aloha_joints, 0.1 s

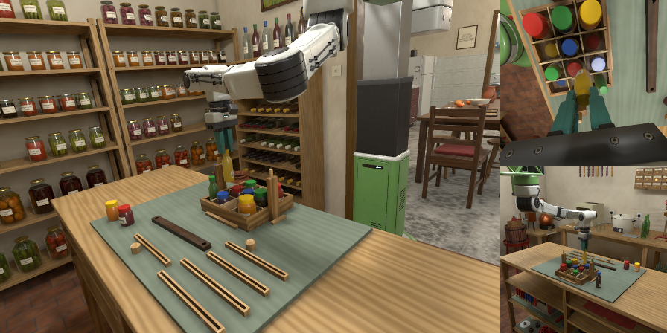R joints -23 73 95 120 -73 -94 -7, 600 -220 224, 0 0 -100, 100 -1 0, 21. Torso joints 606. Base. Camera 1138 503 430, -63 -72 -29, -73 68 -9
[-0.393, 1.276, 1.662, 2.093, -1.270, -1.645, -0.125, 0.22, 0.606, 0.000, 0.000, 0.000]

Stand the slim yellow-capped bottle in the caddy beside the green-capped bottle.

[-0.284, 1.233, 1.672, 2.052, -1.226, -1.640, -0.195, 0.00, 0.607, 0.000, 0.000, 0.000]
